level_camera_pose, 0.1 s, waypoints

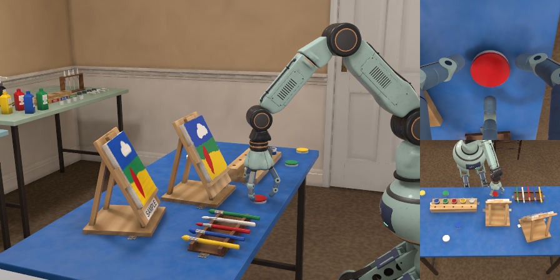R 150 580 1528, 0 100 0, 52 0 -85, 68, tips 0 -42 147, 36 21 147, -36 21 147. Base. Camera 608, 0 25 97, 100 1 0
R538645632500600500552500415068t500500500i500500500m500500500 B500500500

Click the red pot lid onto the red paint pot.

R538648632500600501552501415068t500499500i499499500m501500500
